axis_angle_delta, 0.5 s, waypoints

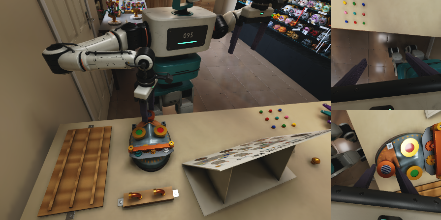R 325 -255 110, 0 0 -100, 78 -63 0, 66. L 260 240 314, 0 0 -100, 0 -100 0, 128. Base. Camera 791 -383 610, -65 29 -70, 38 93 4

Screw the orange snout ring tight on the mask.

right position: 0.0 0.0 0.0; rotation: 0.00 0.00 -1.00 7.9; gripper: 5.3
left position: 0.0 0.0 0.0
base: 0.0 0.0 0.0
